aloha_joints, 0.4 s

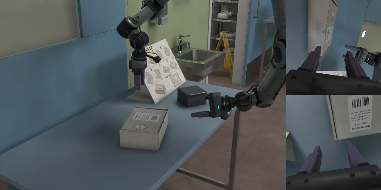R joints 33 31 -59 92 -83 -47 168, 382 -163 1042, 2 -1 -100, 56 83 0, 60. L joints 2 28 -104 72 69 9 -49, 226 65 991, 81 -55 -20, 17 -11 98, 60. Torso joints 754. Base. Camera 877 1222 1574, -32 -87 -37, -94 35 -2
[0.041, 0.494, -1.816, 1.262, 1.211, 0.164, -0.856, 0.64, 0.567, 0.545, -1.034, 1.602, -1.451, -0.828, 2.928, 0.64, 0.754, 0.000, 0.000, 0.000]

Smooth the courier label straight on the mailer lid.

done
